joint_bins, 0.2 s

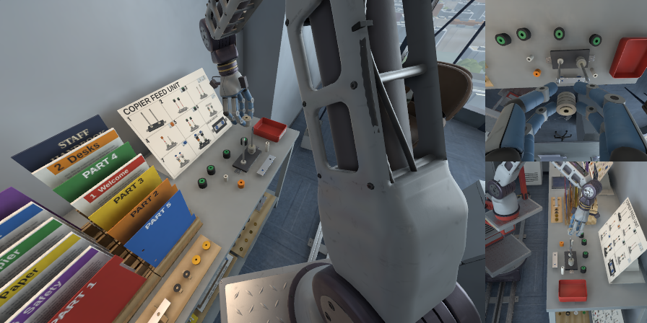R joints -14 33 88 -10 73 59, 839 93 216, -19 -23 -95, 76 -65 0, 24, tips 18 -20 146, 18 20 147, -18 22 147, -18 -22 147. Torso joints 363. Head -9 47. Camera 306 177 574, 67 -11 -73, -16 -99 0

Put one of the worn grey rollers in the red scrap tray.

146 146 97 139 145 160 49 128 128 128 128 128 128 128 128 127 128 128 127 128 128 128
